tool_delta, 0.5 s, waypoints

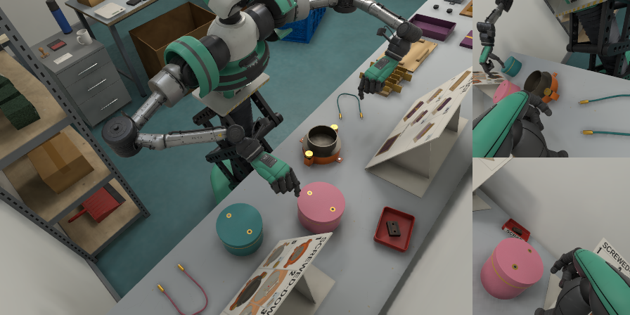R 41 784 497, 20 95 -26, 75 -32 -58, 41, tips 15 8 124, 15 85 126, 6 44 74, -10 40 66, -21 39 59. L 388 795 891, 6 99 -8, 92 -2 40, 41, tips 15 -8 125, 15 -85 125, 7 -43 74, -10 -40 66, -22 -39 60. Base. Camera 1778, -10 77 62, 99 13 0

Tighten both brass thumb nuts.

R499500500500500500501t500500500i500500499m500500500r500500500l500500500 L505547494495494425501t500500499i500499500m500499500r500500500l500500500 B500500500
